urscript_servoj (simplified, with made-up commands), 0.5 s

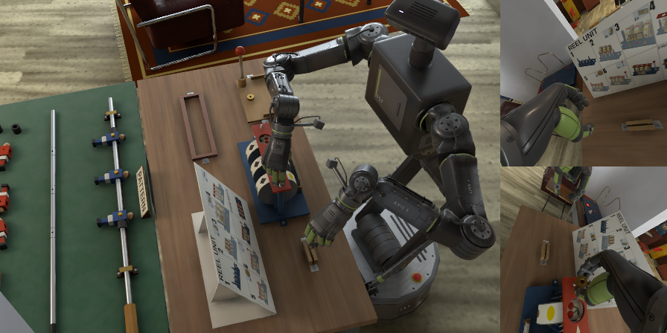R joints 75 17 -66 99 63 -77 23, 480 62 1049, 0 0 -100, 61 79 0, 19, tips 15 29 124, 24 63 125, 6 63 126, -10 43 56, -22 42 51. L joints 74 70 -59 121 61 -87 59, 470 316 1080, 1 -1 -100, -98 -21 -1, 34, tips 15 -23 124, 24 -72 125, 7 -71 126, -10 -40 66, -21 -39 60. Torso joints 458. Base. Camera 884 1036 2392, -19 -60 -77, -94 35 -4
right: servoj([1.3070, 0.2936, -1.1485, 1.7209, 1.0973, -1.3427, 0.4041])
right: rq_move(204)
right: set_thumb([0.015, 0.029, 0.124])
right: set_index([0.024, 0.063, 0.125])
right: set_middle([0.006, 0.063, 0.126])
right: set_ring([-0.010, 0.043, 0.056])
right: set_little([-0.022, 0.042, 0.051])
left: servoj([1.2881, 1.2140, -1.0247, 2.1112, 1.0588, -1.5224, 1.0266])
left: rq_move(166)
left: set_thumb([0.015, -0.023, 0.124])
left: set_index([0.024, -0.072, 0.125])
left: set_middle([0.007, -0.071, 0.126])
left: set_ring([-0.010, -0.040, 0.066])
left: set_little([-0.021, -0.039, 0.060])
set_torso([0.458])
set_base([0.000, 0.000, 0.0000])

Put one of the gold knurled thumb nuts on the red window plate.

right: servoj([1.2846, 0.2965, -1.1595, 1.7101, 1.0795, -1.3197, 0.3912])
right: rq_move(245)
right: set_thumb([0.017, 0.045, 0.120])
right: set_index([0.023, 0.055, 0.123])
right: set_middle([0.005, 0.054, 0.122])
right: set_ring([-0.010, 0.044, 0.056])
right: set_little([-0.021, 0.041, 0.052])
left: set_middle([0.007, -0.071, 0.125])
set_base([0.000, 0.000, -0.0003])
